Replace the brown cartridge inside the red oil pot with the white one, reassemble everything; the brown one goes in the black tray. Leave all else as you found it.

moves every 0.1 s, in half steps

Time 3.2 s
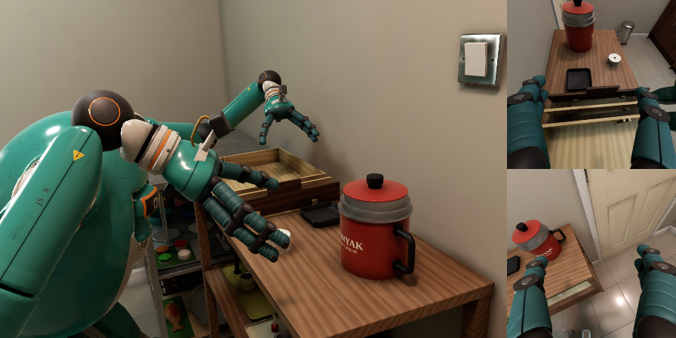C518 R500551382581558507497516401126t500425646i512574647m488574647e416570340 L518565539516556419402499480126t500575645i512426647m488426647e451577605

hold
R500492500 L500492500
R497476500501500498500e503486502 L498476499501500498500e497476500
R496458499500500497500e500470503 L497456500500500497500e493456500
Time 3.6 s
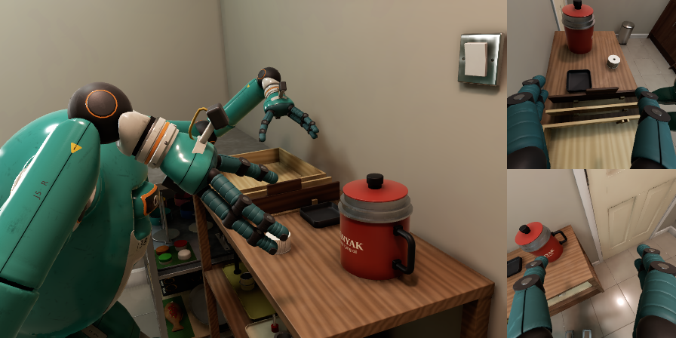C518 R499547383582557508497517401126t500425646i512574647m488574647e417569340 L518561539517556419402500480126t500575645i512426647m488426647e451575605

R496446499500500497500e499454502 L497442500500500497500e492442497
R497446500e500450500 L497444500e494444495
R498450499e497452500 L499450502e492446494
R498458499500500500500e492456501 L500460500500500500500e490450493
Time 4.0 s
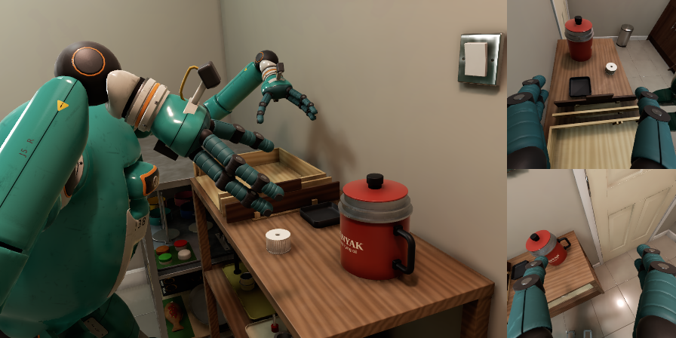C518 R499535382582557507497517401126t500425646i512574647m488574647e417558340 L518549539517556419402501480126t500575645i512426647m488426647e450562604

R500462500e489456502 L500462500e489450492
R503470500e489458502 L502470501e487452491
R506484499500500503500e486466502 L504488501500500503500e484460488
R507504500499500504500e492482504 L506508499e488480489
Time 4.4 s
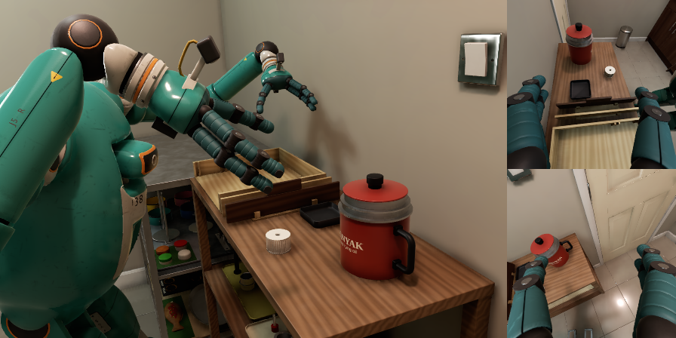C518 R499530382582557508497517401126t500425646i512574647m488574647e414549341 L518543539516556419402500480126t500575645i512426647m488426647e447552602

Re500498503 L503512500500500503500
hold
hold
hold
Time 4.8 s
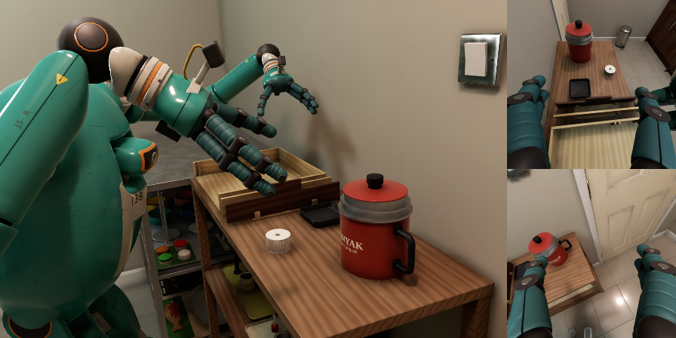C518 R500531383581558507497516401126t500425646i512574647m488574647e414549341 L518545539516556419402499480126t500575645i512426647m488426647e447552602

B500500501
L500498500 B500500511
B500500528
B500500545
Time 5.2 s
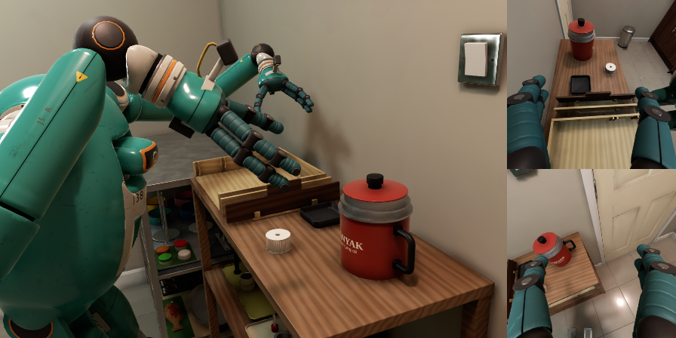C518 R505531389581558512503516401126t500425646i512574647m488574647e419549342 L515545546520556420403499475126t500575645i512426647m488426647e442552604

B500500553
B500500553
B500500544
B500500528
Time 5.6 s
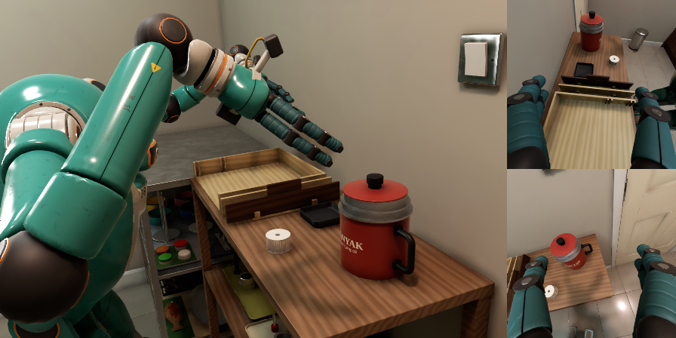C518 R517531406578558523517516403126t500425646i512574647m488574647e440549348 L504545563532556423408499461126t500575645i512426647m488426647e423552610

hold
hold
hold
R500500500
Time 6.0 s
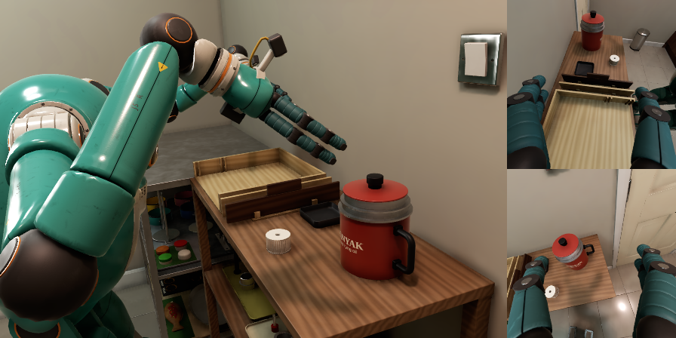C518 R517531407578558524518516403126t500425646i512574647m488574647e442549349 L503545564532556424408499461126t500575645i512426647m488426647e420552611

hold
hold
R514506518496496502500t500506500i500494500m500494500 L500500500
R529514541494492505500t500512500i500488500m500488500
R544518562491488508500
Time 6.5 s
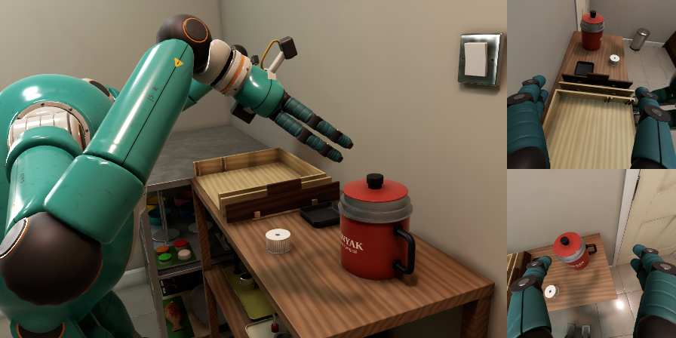C518 R521533413575561525521514403115t500433646i512565647m488565647e444545349 L503545564532556424408499461126t500575645i512426647m488426647e420552611

R551520572490486507500t500510499i500490499m500490499
R545520563491488506500t500507500i500489500m500489500e525400513
R536516549494492505500t500506500i500489500m500489500e521418513 Le500500500
R532514541494492505500t500505500i500488500m500488500e538464523 Le500500500
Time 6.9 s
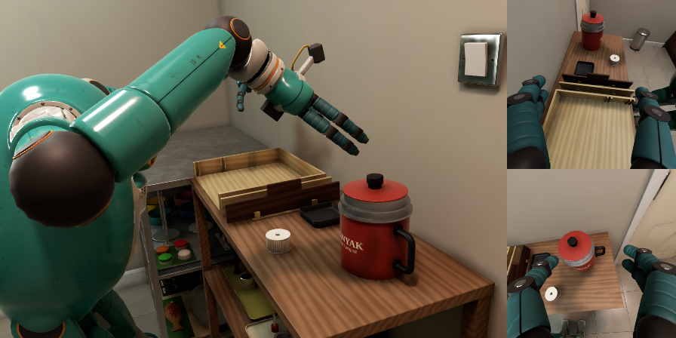C518 R530538426570567526528508404094t500442646i512553647m488553647e450526351 L503545564532556424408499461126t500575645i512426647m488426647e420552611

R537518547492490507500t500506500i500489500m500489500e573520539
R547520562491488508500t500507500i500488500m500488500e594546554
R552524571491486508500t500508500i500488500m500488500
R553522576488486509500t500509500i500488500m500488500
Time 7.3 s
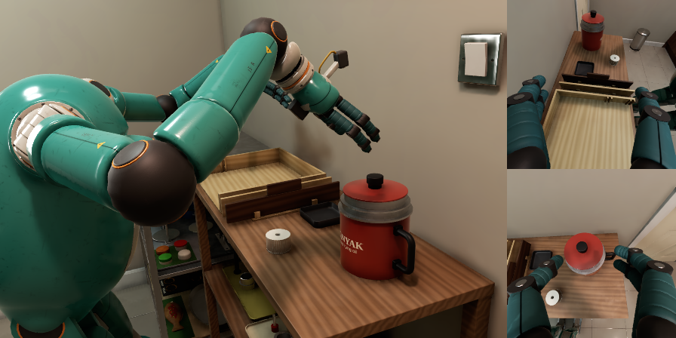C518 R540543439563573528537504407072t500450646i512539647m488539647e468532362 L504545564532556424408499461126t500575645i512426647m488426647e420552611

R548522570488488509500t500509500i500488500m500488500
R537518554491490506500t500509500i500495500m500495500
R524512535495492504500t500509500i500495500m500495500
R511504515t500511500i500497500m500497500
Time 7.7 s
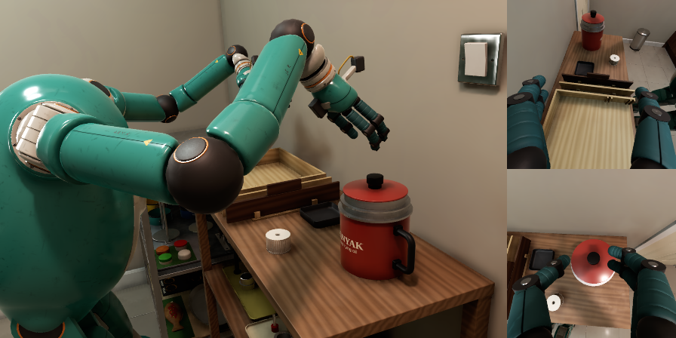C518 R547546450557577527543500410054t500461646i512531647m488531647e480535376 L503545564532556424408499461126t500575645i512426647m488426647e420552611

Rt500501500i500498500m500498500
Rt500508498i500492498m500492498
Rt500505500i500499500m500499500
Rt500510499i500494499m500494499
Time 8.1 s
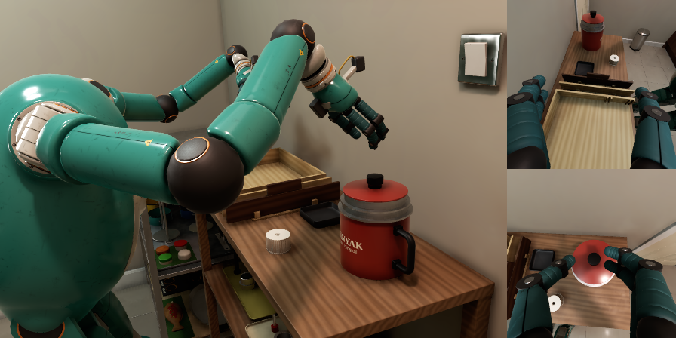C518 R547546450558577528543500410041t500468645i512527646m488527646e481535376 L503545564532556424408499461126t500575645i512426647m488426647e420552611

Rt500501501i500503501m500503501
Rt500501500
hold
hold
hold
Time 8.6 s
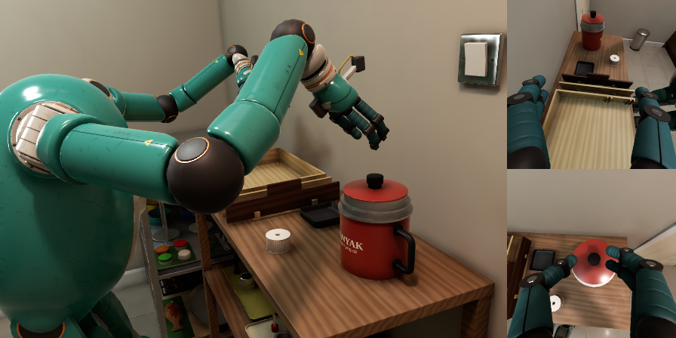C518 R547546450558577528543500410041t500470645i512529647m488529647e481535376 L503545564532556424408499461126t500575645i512426647m488426647e420552611

R506524502
R510546503
R515562503
R516566502
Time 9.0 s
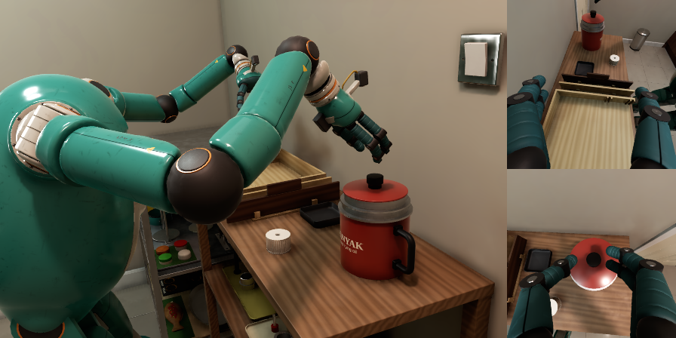C518 R549554451557577528543500410042t500470645i512529647m488529647e480540376 L503545564532556424408499461126t500575645i512426647m488426647e420552611

R512564501
R506554502
R502540501
R500528500498502499500
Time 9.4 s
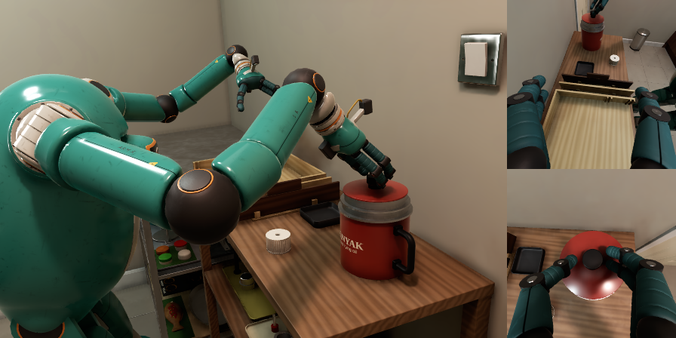C518 R551566451557577528543500410042t500470645i512529647m488529647e479546375 L503545564532556424408499461126t500575645i512426647m488426647e420552611

R500516500
R500508500500500500500
hold
hold
